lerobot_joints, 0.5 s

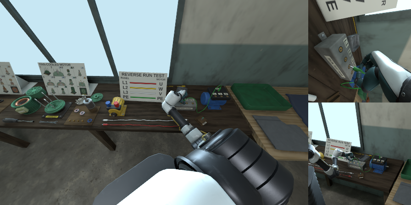R joints 3 26 92 -29 -82 21, 376 -539 922, -38 -59 -71, 83 -56 2, 1, tips 18 35 106, 19 57 108, 6 45 62, -10 43 56, -22 42 51. Torso joints 427. Base. Head -33 49. Camera 58 -47 1526, 55 -35 -76, -54 -84 0
{"j1.pos": 3.2, "j2.pos": 26.0, "j3.pos": 91.7, "j4.pos": -28.9, "j5.pos": -81.9, "j6.pos": 20.9, "grip.pos": 1, "thumb_x.pos": 18.4, "thumb_y.pos": 34.8, "thumb_z.pos": 106.0, "index_x.pos": 18.7, "index_y.pos": 57.0, "index_z.pos": 107.7, "middle_x.pos": 6.5, "middle_y.pos": 44.9, "middle_z.pos": 62.3, "ring_x.pos": -10.0, "ring_y.pos": 43.4, "ring_z.pos": 55.6, "little_x.pos": -21.9, "little_y.pos": 42.0, "little_z.pos": 50.7, "t1.pos": 426.6, "forward.pos": 0.0, "left.pos": 0.0, "turn_left.pos": 0.0, "pan.pos": -32.6, "tilt.pos": 49.0}

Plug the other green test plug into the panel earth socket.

{"j1.pos": 5.1, "j2.pos": 29.2, "j3.pos": 75.5, "j4.pos": -43.8, "j5.pos": -76.2, "j6.pos": 19.2, "grip.pos": 0, "thumb_x.pos": 19.4, "thumb_y.pos": 40.8, "thumb_z.pos": 103.0, "index_x.pos": 19.8, "index_y.pos": 51.0, "index_z.pos": 104.7, "middle_x.pos": 6.5, "middle_y.pos": 44.6, "middle_z.pos": 62.6, "ring_x.pos": -10.1, "ring_y.pos": 43.7, "ring_z.pos": 55.4, "little_x.pos": -21.5, "little_y.pos": 42.0, "little_z.pos": 50.7, "t1.pos": 426.6, "forward.pos": 0.0, "left.pos": -0.1, "turn_left.pos": 0.0, "pan.pos": -32.6, "tilt.pos": 49.0}
